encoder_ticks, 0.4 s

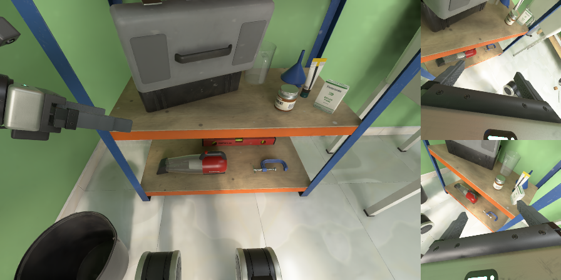R joints -12 45 66 123 -82 94 -53, 330 -419 214, 75 43 -50, 65 -63 43, 110. L joints 24 51 3 139 -93 85 20, 369 171 196, 45 -64 -62, -64 -72 28, 110. Torso joints 50. Camera 120 -3 399, 68 -2 -73, -3 -100 0
1906,2561,2795,3447,1117,3122,1443,110,2321,2626,2088,3625,985,3020,2279,110,50

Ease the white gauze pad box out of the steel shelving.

1911,2576,2798,3445,1124,3124,1456,110,2347,2631,2081,3621,997,3027,2292,110,24
